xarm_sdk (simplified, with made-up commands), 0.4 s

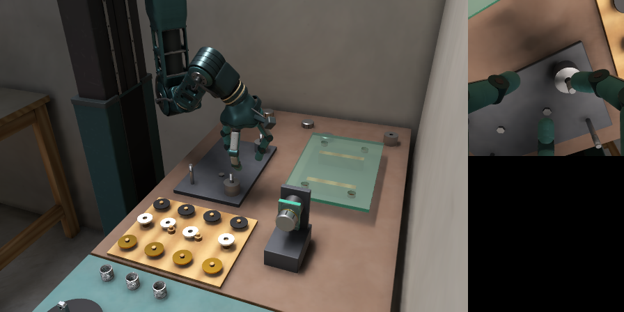R 298 -99 102, 2 -2 -100, -84 -54 -1, 57, tips 0 -37 152, 31 18 152, -32 18 152. Base. Camera 605 -918 619, -32 80 -51, 93 36 -3
arm.set_servo_cartesian([297.7, -99.4, 101.7, -179.7, -1.4, -57.6])
arm.set_gripper_position(328)
arm.move_thumb(0.0, -37.4, 152.0)
arm.move_index(31.5, 18.2, 151.7)
arm.move_middle(-31.7, 18.3, 151.6)
base.move(0.0, 0.0, 0.0)

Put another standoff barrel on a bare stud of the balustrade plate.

arm.set_servo_cartesian([360.3, -28.1, 122.6, -178.9, -3.4, -35.2])
arm.set_gripper_position(357)
arm.move_thumb(0.0, -39.8, 152.5)
arm.move_index(34.0, 20.0, 152.7)
arm.move_middle(-33.8, 20.0, 152.7)
base.move(0.2, 0.0, 0.0)
